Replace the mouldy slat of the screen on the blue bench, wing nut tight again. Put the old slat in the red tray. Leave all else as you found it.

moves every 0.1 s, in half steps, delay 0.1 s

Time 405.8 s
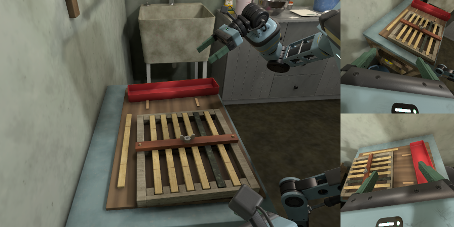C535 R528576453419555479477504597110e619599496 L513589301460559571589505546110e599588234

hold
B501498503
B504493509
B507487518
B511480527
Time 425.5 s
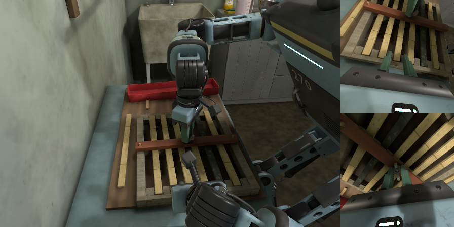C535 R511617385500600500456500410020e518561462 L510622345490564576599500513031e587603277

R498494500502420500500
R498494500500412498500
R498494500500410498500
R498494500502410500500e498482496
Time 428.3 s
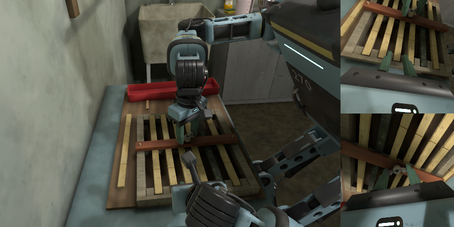C535 R511617385500600500419500441046e518561462 L510622345490564576599500513031e587603277

R500500498498602500500
R498502500500598502500
R498502500500582502500
R498500500500560500500
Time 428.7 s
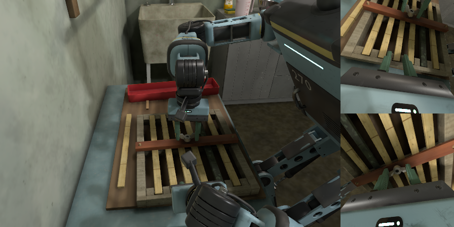C535 R511617385500600500401500514046e518563462 L510622345490564576599500513031e587603277

R500500500500532500500
R500500500500510500500
hold
R498502500500500500460
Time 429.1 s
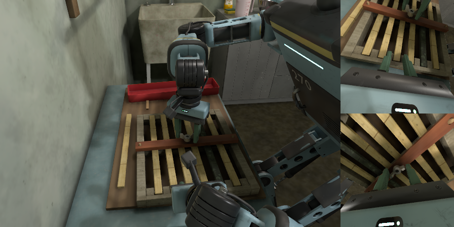C535 R511617385500600500409500541046e518564462 L510622345490564576599500513031e587603277

R498502500500500500460
R498502500500500500460
R498502500500500500490
R498502500500498500490
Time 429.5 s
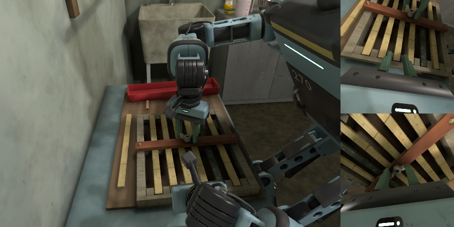C535 R511617385500600500409500541041e518564462 L510622345490564576599500513031e587603277

R498502500500484500490
R498500500500464500500
R498500500500440500500
R498500500500420500500
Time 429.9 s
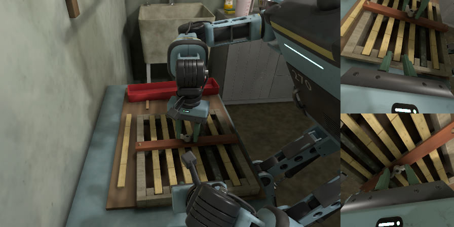C535 R511617385500600500403500523041e518564462 L510622345490564576599500513031e587603277

R498500500500412498500
R498500500502412498500
R498500500502412498500
R498498500502412498500
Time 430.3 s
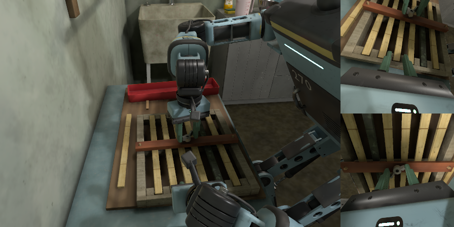C535 R511617385500600500409500458041e518562462 L510622345490564576599500513031e587603277

R498498500502412498500
R498496500502416498500
R496496500502432498500
R496496500502452498500
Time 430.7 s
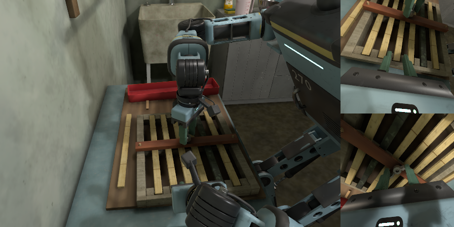C535 R511617385500600499452499412041e518561462 L510622345490564576599500513031e587603277

R496496500502476500500
hold
hold
R496498500502500500510
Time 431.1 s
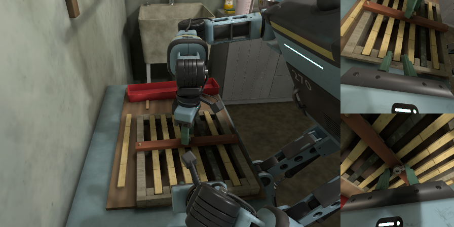C535 R511617385500600499467499406041e518561462 L510622345490564576599500513031e587603277

R496500500502504500505
R498502500502520500500
R500502498502538500500
R500500498500562502500e500496498
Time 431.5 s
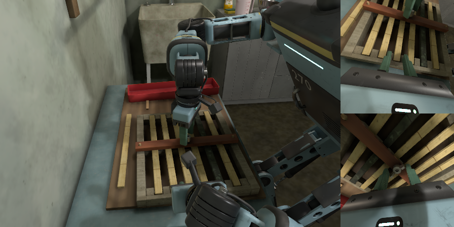C535 R511617385500600500453501412046e518561462 L510622345490564576599500513031e587603277

R500500498500582502500
R500500500500592500500
R500502500500590500500
R500502500500574500500
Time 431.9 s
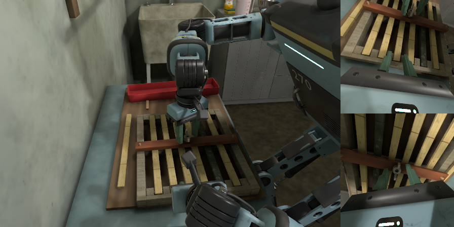C535 R511617385500600500413500451046e518561462 L510622345490564576599500513031e587603277

R500502500500550500500
R498500500500526500500
hold
hold
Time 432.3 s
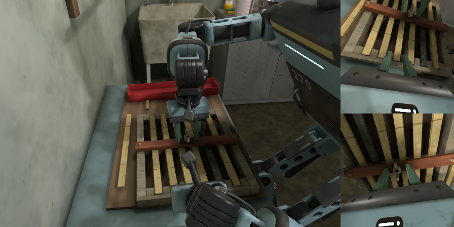C535 R511617385500600500402500482046e518562462 L510622345490564576599500513031e587603277

R500500500500500500460
R500500500500500500460
R500500500500500500460
R498502500500500500468
hold
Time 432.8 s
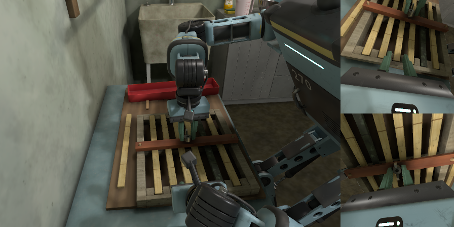C535 R511617385500600500402500482021e518562462 L510622345490564576599500513031e587603277

hold
R498502498500496500500
R498502498500482500500
R498502498500464500500
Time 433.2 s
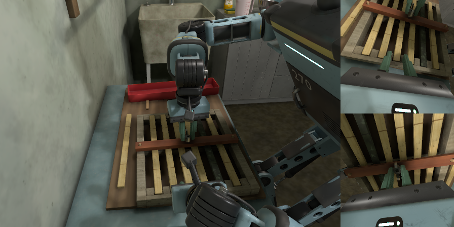C535 R511617385501600500402500479020e518562462 L510622345490564576599500513031e587603277

R498500498500438500500
R498500500500418500500
R498500500500410500500
R498498500500408500500
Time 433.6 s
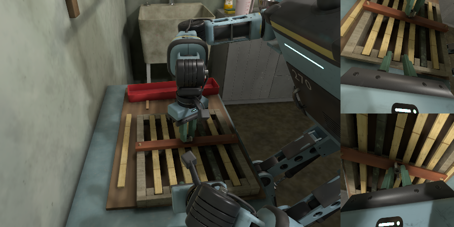C535 R511617385500600500425500434020e518561462 L510622345490564576599500513031e587603277

R498498498500410498500
R498496498500412498500
R498496500500430500500
R498496500500452500500
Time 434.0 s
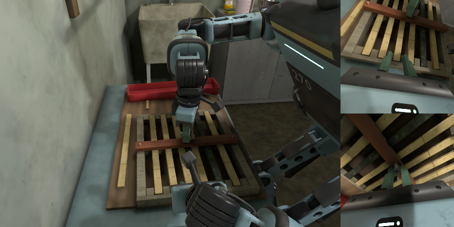C535 R511617385500600500481500402020e518560462 L510622345490564576599500513031e587603277

R498496500500474500500
hold
hold
R498496500502484500500
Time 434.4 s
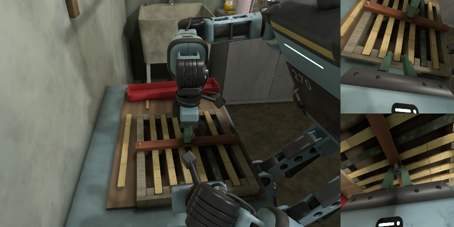C535 R511617385500600500498500400020e518560462 L510622345490564576599500513031e587603277

R498496500502462500500
R498496500500438500500
R498496500500420500500
R498496500502412498500
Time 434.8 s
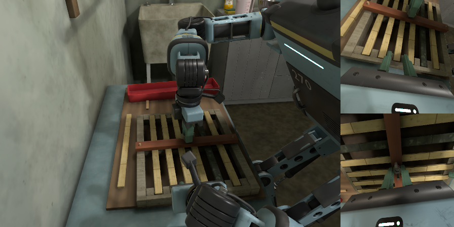C535 R511617385500600500533500406020e517559462 L510622345490564576599500513031e587603277

R498498500502412498500
R498500500500412500500e498486500
R498500500500414500500
R498500500500430500500
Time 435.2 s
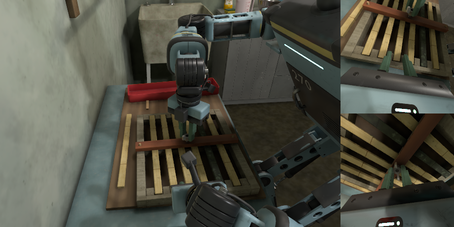C535 R511616385500600500589500454020e517557462 L510622345490564576599500513031e587603277

R498502500500452500500
R498502500500476500500
hold
hold
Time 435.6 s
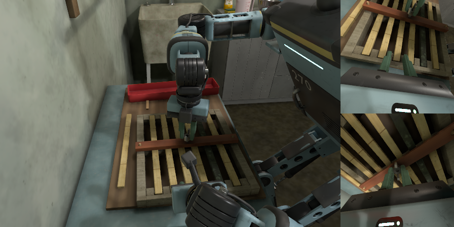C535 R511616385500600500597500475020e517557462 L510622345490564576599500513031e587603277

R498496500500500500500
R498488500
R498474504500504500500
R497464510500510500500 L502508500
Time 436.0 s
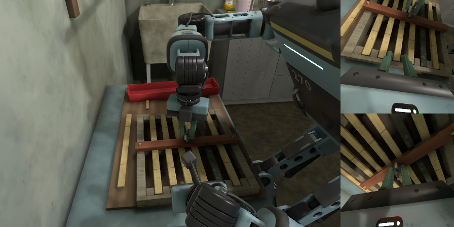C535 R511614385500600500597500475020e517556462 L510622345490564576599500513031e587603277

R497472520500520500500 L502496500
R498484532500528500500 L502480500498498498500
R495494540502534500500 L498460506500494500500
R495498542502536500500 L499452512500488500521
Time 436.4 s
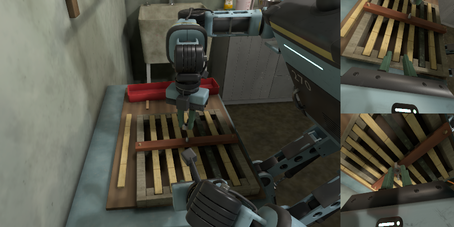C535 R510609391500600500591500459020e517553467 L511619345489565575599499515031e586603277

R495502542500536500500 L499466520498478498500
R495502544500536500500 L498482528498470498500
R495502544500538500500 L498492532500468498500
R495502544500538500500 L498494532500466498500
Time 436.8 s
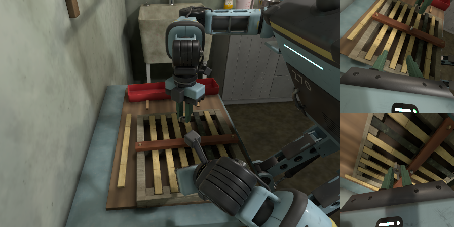C535 R509609401500600500576500435020e518553476 L510613350477566572595499532052e587601276

R495502542500536500500 L498496532498464498500
R495502542500536500500 L498496532498464498500
R495502544500538500500 L498496532500464498500
R495502544500538500500 L498496532500464498500
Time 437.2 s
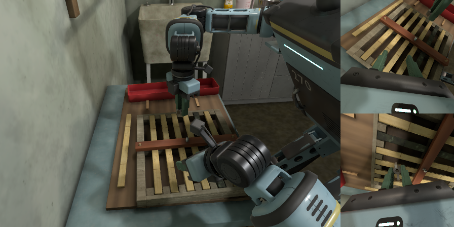C535 R507609410500600500554500416020e521554485 L510612357459567562583498556052e587604278

R495502542500536500500 L498496532498464498500
R495502542502536500500e514492535 L498496530498464498500
R495502542502536500500 L498496530498464498500e484532555
R495502542500536500500 L500496530500464498500e480534562
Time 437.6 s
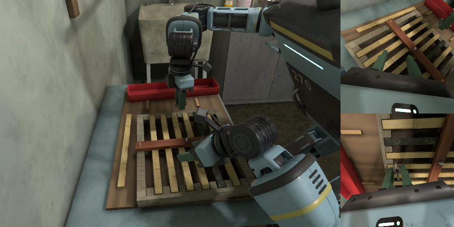C535 R506610420500600501528501404020e524554494 L509611364445568548564498576052e584610285

R495502542500536500500 L500496530500464498500
R495500542500536500500 L500496528498464498500
R495500542500536500500 L500494530498464498500
R495502544500536500500 L502494532498466498500e446484536
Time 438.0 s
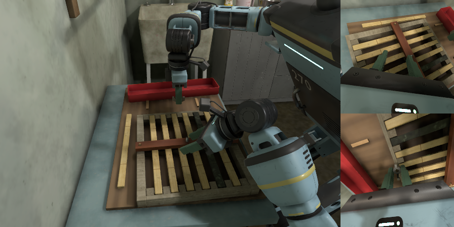C535 R505610429500600500501500400020e528553502 L509610371435569531541498591052e579616299

R495502542500536500500 L502494532498468498500e413432490
R495502540500534500500 L502496528498468498500e401406483
R497508536500532500500 L502498526500466498500e410416510
R496514534500530500500 L504498528500466498500e425438539
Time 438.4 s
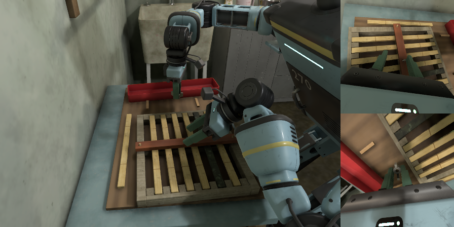C535 R504611439500600500474500403020e533554509 L510609378429570513517499599052e563605302

R496530528500522500500 L506500528500466496500e442460554
R497546518500516500500 L504502526500468496500e458474561
R499558510 L503508520498476498500e473484546
R498562504 L503518514498486498500e484490527
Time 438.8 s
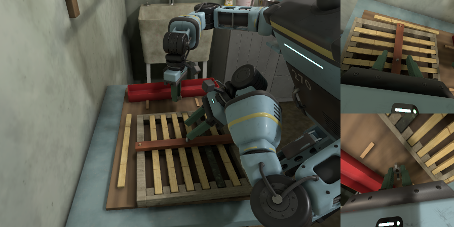C535 R503619444501600500459500409020e536556513 L510609383429570494492500600052e550595312

R500554500 L503518508500492500500e491492511
R502536498 L502514504e494490500
R500520500 L500510500e496488494
R500512500 Le496488494
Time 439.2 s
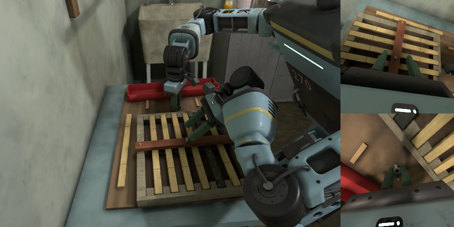C535 R503629444501600500459500409020e536561513 L511612385430570490486500599052e547593316

hold
hold
hold
R500504500500502502513 L496508500500500498488e496492496
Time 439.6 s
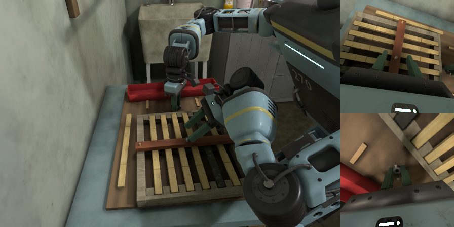C535 R503629444501600500459500409020e536561512 L511613384430570490487500599052e546591315

R500502500 L492518501e493488492
R498500500500500500500 L490526501500502500500e493484490
R500496500 L492530501e493482490
L494530500e495486492
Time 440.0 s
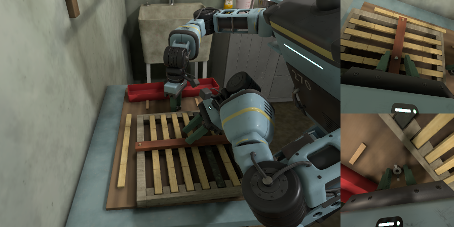C535 R503629444500600500458500409033e536562513 L509617385430571491487500599040e545589314

L498526500e498490496
L500518500e496490496
L500512500e496490498
Le498494500
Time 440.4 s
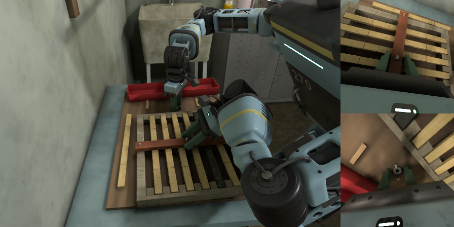C535 R503629444500600500458500409033e536561513 L508622384430571491487500599040e544586313

hold
hold
L500500500500500500460
hold
hold
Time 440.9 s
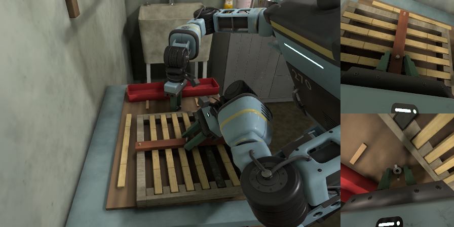C535 R503629444500600500458500409033e536561513 L508622384430571491487500599033e544585313

hold
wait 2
R500482500 L500494500e494490500
R500460498 L500488500e490478501
R502438494498502498500 L500476502e484464501
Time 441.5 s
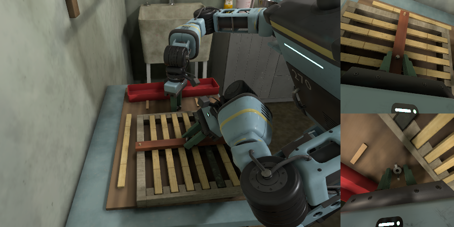C535 R503627444500600500458500409033e536561513 L509622384430571491487500599029e543585313

R505426486496506496497 L500466500e480452501
R512442469491512493500 L498452494e478434496
R519464453487518491500 L495444486500502500500e481420487
R522482440483524489500 L494444464e490404467
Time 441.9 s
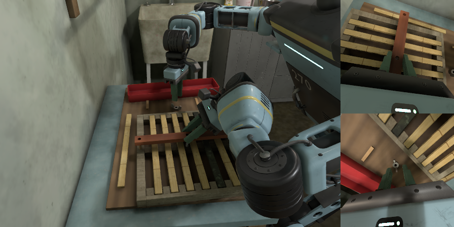C535 R505614440503600496454498411030e535556512 L508615384430571491487500599029e539574313

R525492432481528487500 L494450438e506410441
R525496430481528485500 L492462418e526442418
R525496428481528485500 L494476406e542468409
R525496430481528485500 L493480400
